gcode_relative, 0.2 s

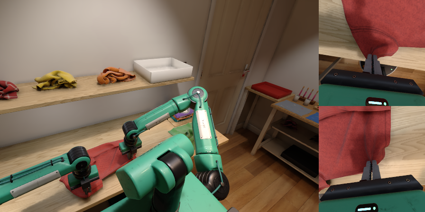R 469 -81 49, 11 -1 -99, 0 -100 1, 4. L 390 163 45, -1 0 -100, -4 -100 0, 3. Base. Camera -118 170 757, 70 -51 -51, -56 -83 7

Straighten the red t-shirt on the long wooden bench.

T1 G91 G1 X5.7 Y-0.5 Z2.5 A0.0 B6.6 C-0.8 S5.7
T2 G91 G1 X15.9 Y-0.6 Z13.4 A-0.1 B3.3 C1.9 S5.3
